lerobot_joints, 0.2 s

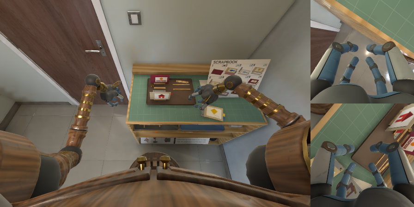R joints 87 64 -108 117 74 -65 32, 552 -307 99, 18 41 -89, 98 -4 17, 68, tips 0 -44 179, 43 0 179, 0 44 179, -44 0 179. L joints 74 26 -78 107 39 -99 90, 612 280 34, 14 -25 -96, -29 -94 20, 40, tips 0 30 179, 30 0 179, 0 -29 179, -30 0 179. Torso joints 442. Base. Camera 101 -3 849, 50 -1 -87, -3 -100 0
{"right_j1.pos": 86.6, "right_j2.pos": 63.7, "right_j3.pos": -107.6, "right_j4.pos": 117.4, "right_j5.pos": 73.6, "right_j6.pos": -65.2, "right_j7.pos": 32.3, "right_grip.pos": 35, "right_thumb_x.pos": 0.0, "right_thumb_y.pos": -43.6, "right_thumb_z.pos": 178.5, "right_index_x.pos": 43.3, "right_index_y.pos": 0.3, "right_index_z.pos": 178.9, "right_middle_x.pos": -0.1, "right_middle_y.pos": 44.1, "right_middle_z.pos": 179.1, "right_ring_x.pos": -44.4, "right_ring_y.pos": -0.3, "right_ring_z.pos": 179.0, "left_j1.pos": 73.5, "left_j2.pos": 25.5, "left_j3.pos": -77.9, "left_j4.pos": 106.5, "left_j5.pos": 39.0, "left_j6.pos": -98.6, "left_j7.pos": 89.8, "left_grip.pos": 20, "left_thumb_x.pos": 0.0, "left_thumb_y.pos": 29.9, "left_thumb_z.pos": 179.0, "left_index_x.pos": 29.5, "left_index_y.pos": 0.0, "left_index_z.pos": 178.9, "left_middle_x.pos": 0.0, "left_middle_y.pos": -29.5, "left_middle_z.pos": 178.9, "left_ring_x.pos": -29.5, "left_ring_y.pos": 0.0, "left_ring_z.pos": 178.7, "t1.pos": 441.6, "forward.pos": 0.0, "left.pos": 0.0, "turn_left.pos": 0.0}

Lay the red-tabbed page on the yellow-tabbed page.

{"right_j1.pos": 89.0, "right_j2.pos": 58.6, "right_j3.pos": -107.0, "right_j4.pos": 112.3, "right_j5.pos": 84.6, "right_j6.pos": -59.8, "right_j7.pos": 11.5, "right_grip.pos": 24, "right_thumb_x.pos": 0.0, "right_thumb_y.pos": -32.6, "right_thumb_z.pos": 178.5, "right_index_x.pos": 31.3, "right_index_y.pos": 0.3, "right_index_z.pos": 178.9, "right_middle_x.pos": -0.1, "right_middle_y.pos": 31.1, "right_middle_z.pos": 179.1, "right_ring_x.pos": -32.4, "right_ring_y.pos": -0.3, "right_ring_z.pos": 179.0, "left_j1.pos": 73.5, "left_j2.pos": 25.6, "left_j3.pos": -77.8, "left_j4.pos": 106.5, "left_j5.pos": 39.0, "left_j6.pos": -98.5, "left_j7.pos": 89.8, "left_grip.pos": 21, "left_thumb_x.pos": 0.0, "left_thumb_y.pos": 29.8, "left_thumb_z.pos": 179.0, "left_index_x.pos": 29.9, "left_index_y.pos": 0.0, "left_index_z.pos": 179.1, "left_middle_x.pos": 0.0, "left_middle_y.pos": -29.9, "left_middle_z.pos": 179.1, "left_ring_x.pos": -30.1, "left_ring_y.pos": 0.0, "left_ring_z.pos": 179.0, "t1.pos": 441.6, "forward.pos": 0.0, "left.pos": 0.0, "turn_left.pos": 0.0}
